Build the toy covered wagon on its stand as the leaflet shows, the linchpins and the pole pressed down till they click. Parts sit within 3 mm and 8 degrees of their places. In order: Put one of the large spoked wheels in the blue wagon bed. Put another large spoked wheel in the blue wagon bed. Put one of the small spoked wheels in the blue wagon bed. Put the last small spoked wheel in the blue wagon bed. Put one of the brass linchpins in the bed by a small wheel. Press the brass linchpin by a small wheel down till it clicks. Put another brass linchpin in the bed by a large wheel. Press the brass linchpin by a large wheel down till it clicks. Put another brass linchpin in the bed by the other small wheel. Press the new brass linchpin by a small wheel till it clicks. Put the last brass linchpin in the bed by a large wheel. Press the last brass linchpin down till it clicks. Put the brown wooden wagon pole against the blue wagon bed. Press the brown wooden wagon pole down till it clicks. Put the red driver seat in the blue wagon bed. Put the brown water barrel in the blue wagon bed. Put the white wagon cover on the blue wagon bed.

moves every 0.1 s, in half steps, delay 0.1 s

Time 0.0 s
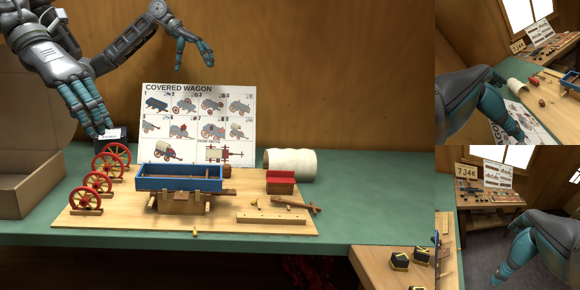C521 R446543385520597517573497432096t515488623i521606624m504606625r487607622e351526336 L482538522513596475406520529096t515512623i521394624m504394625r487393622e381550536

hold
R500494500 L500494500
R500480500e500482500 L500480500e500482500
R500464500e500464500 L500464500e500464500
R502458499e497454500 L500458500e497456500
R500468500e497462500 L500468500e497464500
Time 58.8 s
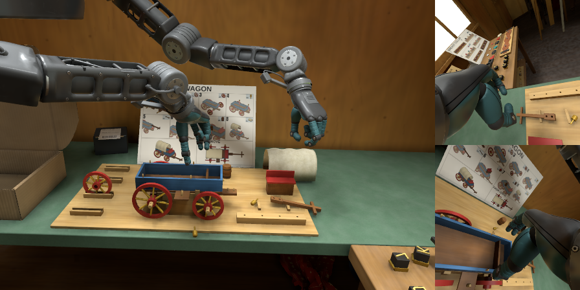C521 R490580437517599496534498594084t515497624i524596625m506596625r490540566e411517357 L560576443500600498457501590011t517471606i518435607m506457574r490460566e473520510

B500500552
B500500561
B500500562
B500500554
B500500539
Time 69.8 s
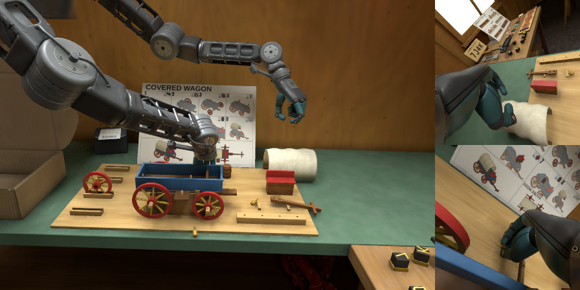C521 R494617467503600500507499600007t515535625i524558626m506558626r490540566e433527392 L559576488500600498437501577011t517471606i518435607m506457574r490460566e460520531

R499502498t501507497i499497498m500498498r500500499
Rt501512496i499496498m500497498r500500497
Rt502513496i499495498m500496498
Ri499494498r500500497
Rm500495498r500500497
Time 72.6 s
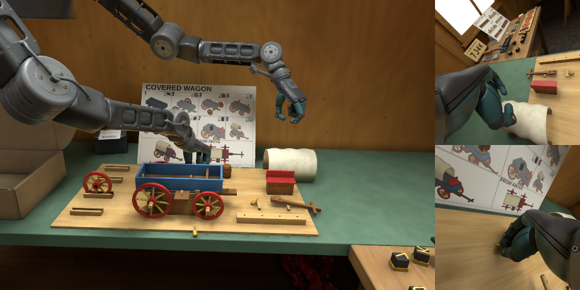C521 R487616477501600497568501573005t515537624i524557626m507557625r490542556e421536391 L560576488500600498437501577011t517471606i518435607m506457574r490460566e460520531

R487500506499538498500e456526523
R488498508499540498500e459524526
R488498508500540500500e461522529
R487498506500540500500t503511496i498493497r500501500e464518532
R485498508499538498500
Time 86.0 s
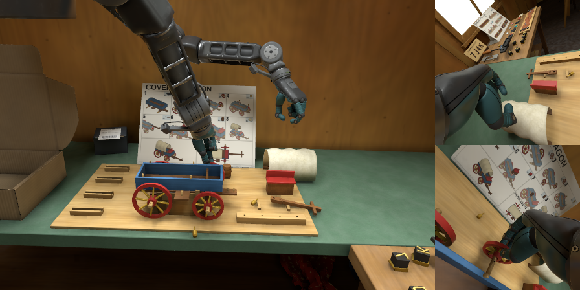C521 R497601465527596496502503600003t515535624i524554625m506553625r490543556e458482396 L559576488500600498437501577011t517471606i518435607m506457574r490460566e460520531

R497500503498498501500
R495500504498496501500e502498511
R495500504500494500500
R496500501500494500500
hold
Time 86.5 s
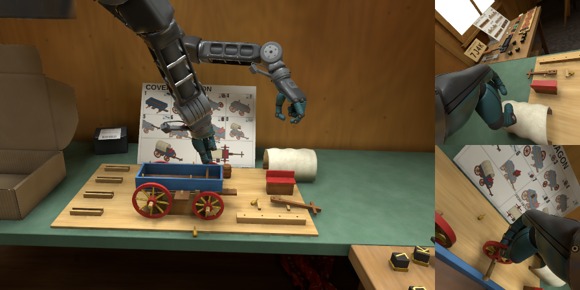C521 R496601465526596497499503600003t515535624i524554625m506553625r490543556e459482397 L559576488500600498437501577011t517471606i518435607m506457574r490460566e460520531

hold
hold
hold
R502500499
R502500496
R501500492500502500500
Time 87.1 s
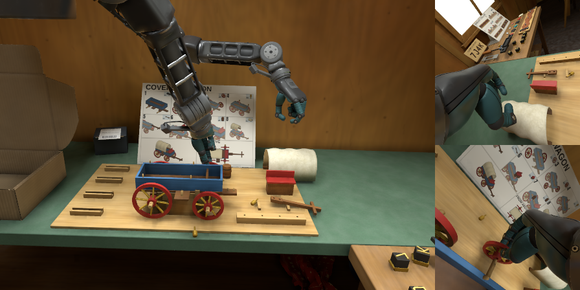C521 R496601465526596497498504600003t515535624i524554625m506553625r490543556e459481397 L559576488500600498437501577011t517471606i518435607m506457574r490460566e460520531

R499500490
R499500490
R499500490
R499500487e498502483
R499500487e499502487
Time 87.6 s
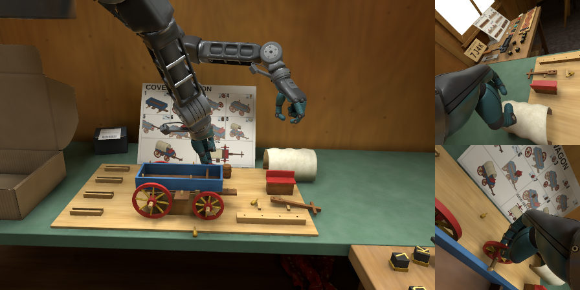C521 R496601463526596497499503600003t515535624i524554625m506553625r490543556e458482394 L559576488500600498437501577011t517471606i518435607m506457574r490460566e460520531

R499500487e498498486
R501500489e499500490
R499500487e499498490
R499500487e499498490
R499500490e500500494
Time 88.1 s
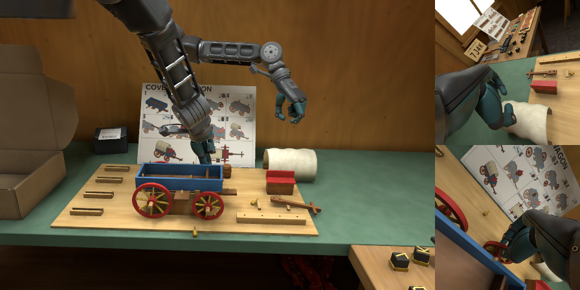C521 R496601459526596497499504600003t515535624i524553625m506553625r490543556e458482391 L559576488500600498437501577011t517471606i518435607m506457574r490460566e460520531

Re500500497
hold
hold
hold
Rt500510497i499496499m500494497
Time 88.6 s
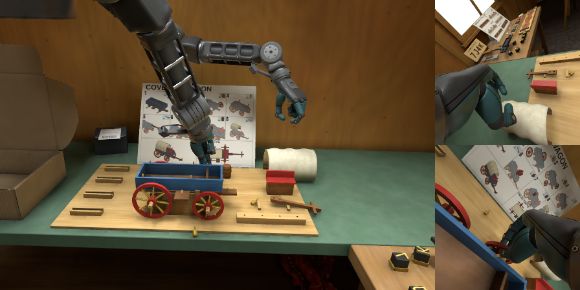C521 R496601459526596497499504600003t515535624i524553625m506553625r490543556e458482391 L559576488500600498437501577011t517471606i518435607m506457574r490460566e460520531

Rt501500500i500499500m500499500
Rt500498500i500502500m500502500
Rt500496500i500504500m500504500
Ri500504500m500504500
Ri500503500
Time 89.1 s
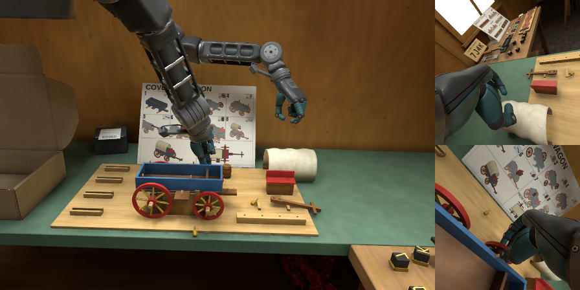C521 R496601459526596497499504600010t515531624i524557625m506556626r490543556e458481391 L559576488500600498437501577011t517471606i518435607m506457574r490460566e460520531

Rt500501500i500503500m500505500r500499504
Rr500499505
R501490502i500502500r500499505
R500470503497500500500t500501500r500499506
R502464509492502497500r500499505
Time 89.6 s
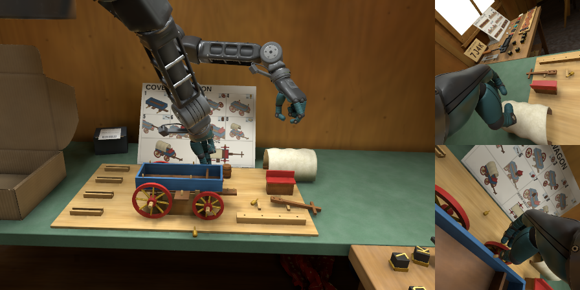C521 R496598459526596496499504600013t515532624i524560625m506561626r490541561e459479391 L559576488500600498437501577011t517471606i518435607m506457574r490460566e460520531

R502476517482508492500r500499504
R500490527477512489500
R498496531471512485500r500500501
R501500528468512485500r500500501
R501504528467514487500e496496586
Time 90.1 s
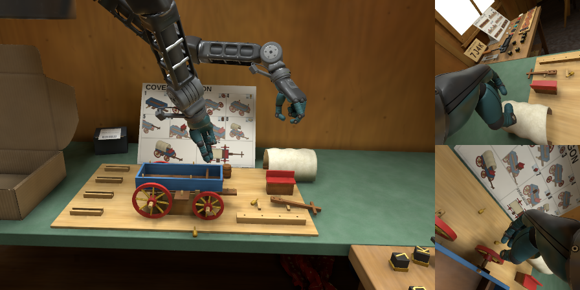C521 R496595464534590473509525596013t515533624i524560625m506561626r490540566e460473404 L559576488500600498437501577011t517471606i518435607m506457574r490460566e460520531

R501520528467514487500e489524576
R499542530468512488500e483562566
R497558524472510490500e477586544
R498566513481508493500e474600522
R499558496488504495500e477580501
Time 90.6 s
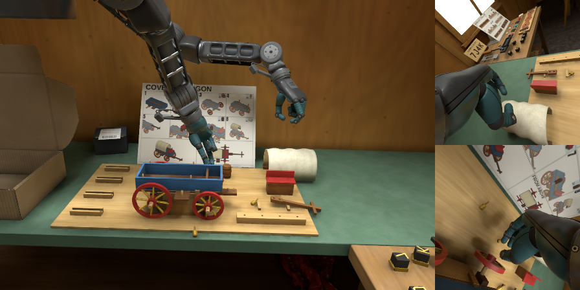C521 R496606469537577448521548585013t515533624i524560625m506561626r490540566e455488418 L559576488500600499437501577011t517471606i518435607m506457574r490460566e460520531

R500534482495502497500e488546484
R500512479e499518474
R501504477e503506473
R498502480e503504473
R500500479e503504473
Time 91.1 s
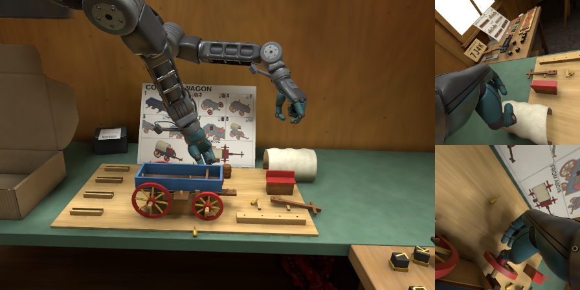C521 R496610464537575446523549584011t515535624i524560625m506561626r490540566e454495412 L559576488500600498437501577011t517471606i518435607m506457574r490460566e460520531

R501500480e501504477
hold
hold
hold
Rt499499500
hold
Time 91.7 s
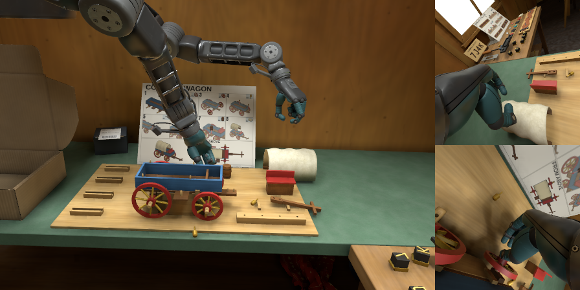C521 R496610462538575446523549584013t516533624i524560625m506561626r490540566e454495410 L559576488500600498437501577011t517471606i518435607m506457574r490460566e460520530

R500502500500496503500e499506493
R499502498498496504500e499510490
R499502496497496505500e498510489
R499502496495496504500
R500502497497494503500e496510493
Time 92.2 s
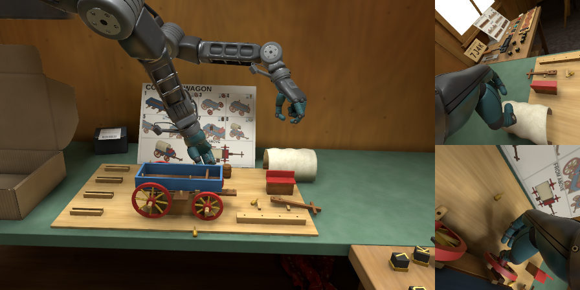C521 R496611461537576446519551584014t515532624i524560625m506561626r490540566e454497408 L559576488500600498437501577011t517471606i518435607m506457574r490460566e460520531

R499502498498494504500t499500500e496512490
R500502497497496505500t499501500
R500502497497496505500e496512493
R499502498497496503500
R499502496498496501500e496510490
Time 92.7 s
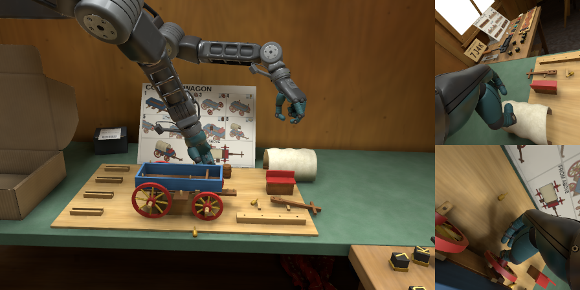C521 R495611461536576445513554583013t515533624i524560625m506561626r490540566e453500406 L559576488500600498437501577011t517471606i518435607m506457574r490460566e460520531

R500500500498498501500
hold
R500500500t500499500
hold
R501496510
